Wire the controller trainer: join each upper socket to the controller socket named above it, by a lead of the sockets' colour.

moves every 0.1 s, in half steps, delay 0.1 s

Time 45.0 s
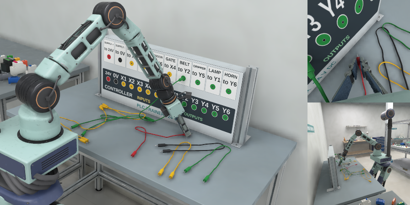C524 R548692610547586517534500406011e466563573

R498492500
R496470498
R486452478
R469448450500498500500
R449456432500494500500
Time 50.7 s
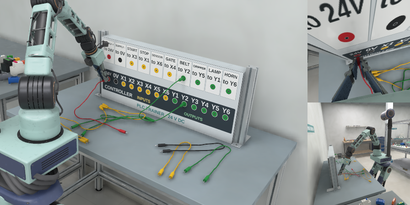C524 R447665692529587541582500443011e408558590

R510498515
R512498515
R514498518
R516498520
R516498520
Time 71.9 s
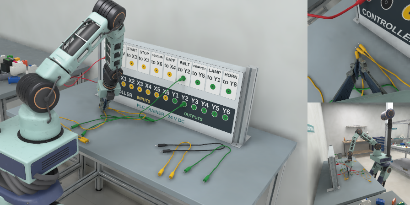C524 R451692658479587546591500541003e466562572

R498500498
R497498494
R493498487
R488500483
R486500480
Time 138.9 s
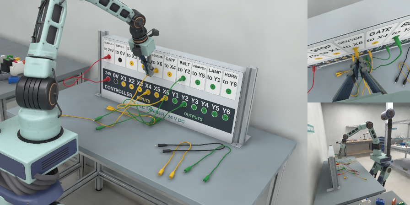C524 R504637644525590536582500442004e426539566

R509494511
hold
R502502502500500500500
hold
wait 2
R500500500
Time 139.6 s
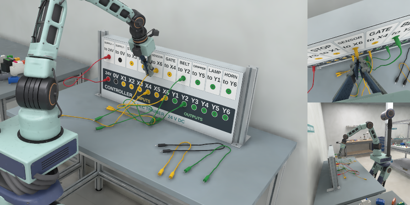C524 R504637644525590536582500442004e426539566

hold
hold
hold
R500500500500500500522
hold
hold
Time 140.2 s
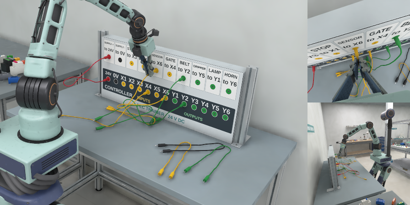C524 R504637644525590536582500442010e425539566

hold
R500498500
R498480498502500498500
R494458495
R477446491502490498500
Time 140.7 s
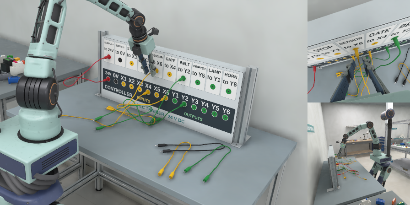C524 R504634644526589537582500442028e425538565

R457450493500476500500
R447474502498468502500
R448500514496464502500
R453518523496462502500
R455524523496462504500
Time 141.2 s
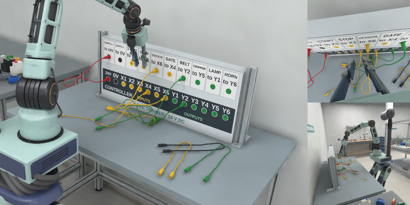C524 R492627645516590541593499464028e423534556

R459528522496462502500
R459534522498462502500
R461536522498462502500
R464536520498462500500
R464538520498464500500
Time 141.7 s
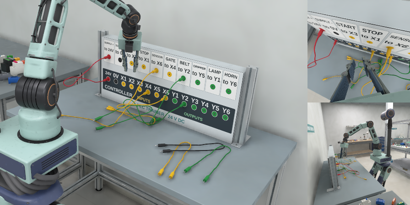C524 R481636651500591541600500499028e427536561

R464540520500462500500
R465542520498462500500
R468542518498462500500
R468542518498464500500e512524534
R468544518498464500500e512526536
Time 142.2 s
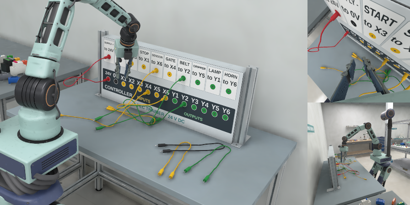C524 R472647656487592537594500534028e432541568

R468544518500464500500e516526534
R470544517500462500500
R472546517500462498500
R472548519498462498500
R472548517498464500500
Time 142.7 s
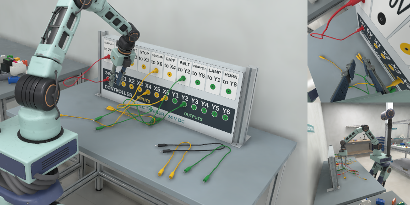C524 R464659661476593529577500564028e436549577

R472550515500462500500
R474554515502462500500
R474558515500464498500
R476566513500474498500
R479570512500486500500
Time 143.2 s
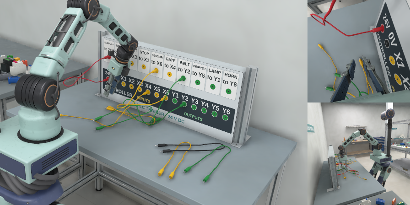C524 R456674665469593518551500586028e441560587

R487558507
R493540505
R498518502
R500508500
hold
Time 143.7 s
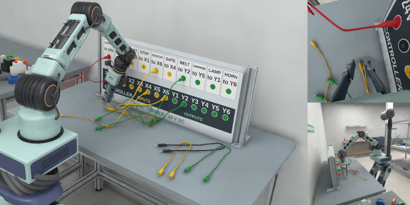C524 R454685666468593517547500588028e443567592

hold
hold
R496504502500498498485
R490510501
R488512501498498498500
R492510499498498498500
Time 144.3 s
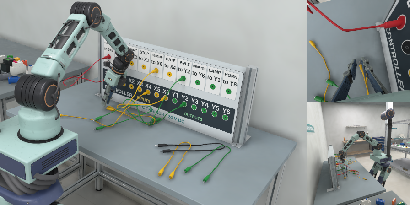C524 R452687666469594517547500589013e443567593

R496510500500498498500
R498510500
R500512500e495506506
R500514500
R500514500
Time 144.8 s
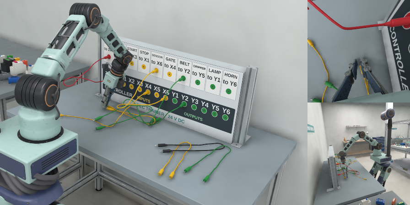C524 R452690666470594516545500589013e441569594

R500508500
R500504500
hold
hold
hold
R500500500500500500487
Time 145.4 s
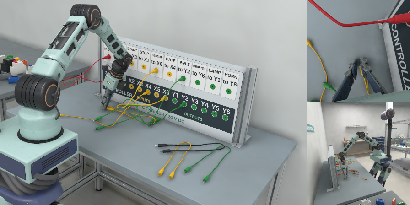C524 R452691666470594516545500589013e442570595

hold
hold
hold
hold
hold
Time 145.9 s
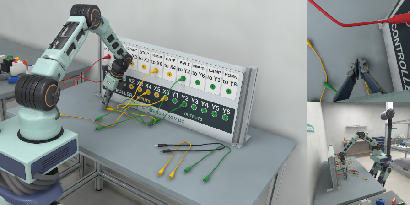C524 R452691666470594516545500589002e442570595

hold
hold
R498500500
R494502497498498500500
R486502496498494500500
R479502494500492500500
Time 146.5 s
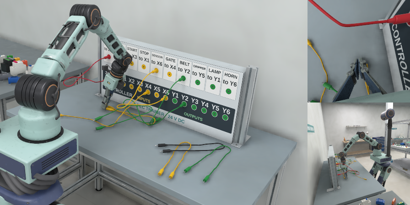C524 R451692666470594515545500589001e441570595

R473502493500490500500
R473502493500488500500
R477502493500490500500
R482502496500494500500
R490502497500496502500
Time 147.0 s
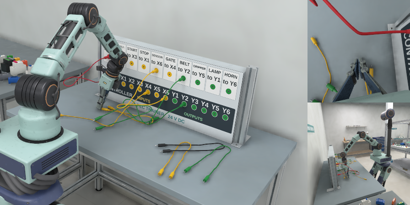C524 R445692664469594513537500593001e439568595

hold
R498502500
hold
hold
R500502500500500500522
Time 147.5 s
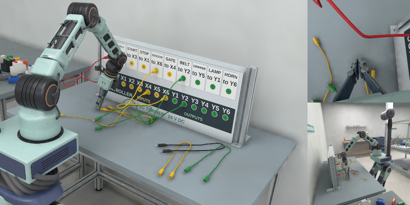C524 R444692664468594512535500594001e439568595

hold
hold
hold
hold
hold
